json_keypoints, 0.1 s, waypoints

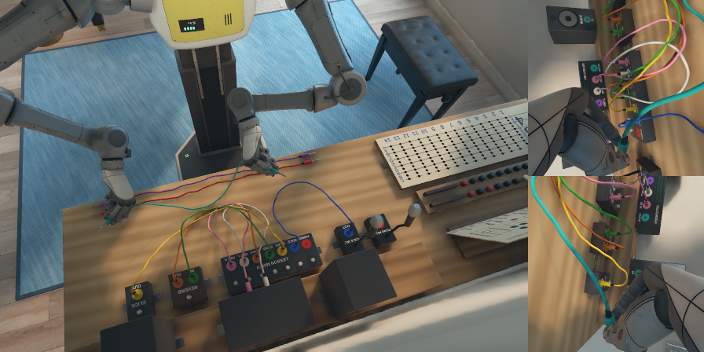R 512 -405 162, 43 -66 -61, 82 57 -4, 1, tips 17 39 133, 18 63 135, 7 49 68, -11 47 60. L 492 98 181, 49 63 -60, -78 63 3, 2, tips 16 -36 135, 18 -61 136, 7 -49 67, -11 -47 60. Base. Camera 947 -97 1074, -44 16 -88, 28 96 4
{"right": {"points": [460.2, -325.7, 235.8, 503.8, -411.0, 162.7, 520.8, -399.1, 162.0], "thumb": [16.7, 39.1, 133.5], "index": [17.7, 63.1, 134.7], "middle": [7.5, 49.0, 67.7], "ring": [-10.8, 46.9, 60.2]}, "left": {"points": [433.3, 22.0, 253.8, 483.0, 104.7, 181.7, 500.3, 90.7, 180.9], "thumb": [16.1, -36.2, 134.8], "index": [17.9, -60.8, 136.4], "middle": [7.0, -48.6, 67.3], "ring": [-11.1, -47.1, 60.1]}, "base": [0.0, 0.0, 0.000]}

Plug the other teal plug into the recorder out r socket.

{"right": {"points": [480.8, -318.3, 275.6, 545.0, -388.7, 202.0, 557.7, -373.3, 201.1], "thumb": [17.7, 54.3, 128.4], "index": [20.1, 47.7, 128.7], "middle": [7.4, 47.6, 68.2], "ring": [-10.8, 46.3, 60.3]}, "left": {"points": [455.4, -49.3, 288.5, 524.1, 18.5, 216.5, 536.1, 2.4, 215.6], "thumb": [19.1, -54.2, 128.3], "index": [21.0, -41.6, 129.0], "middle": [6.9, -48.1, 67.7], "ring": [-11.1, -46.5, 60.0]}, "base": [0.0, -0.1, 0.000]}
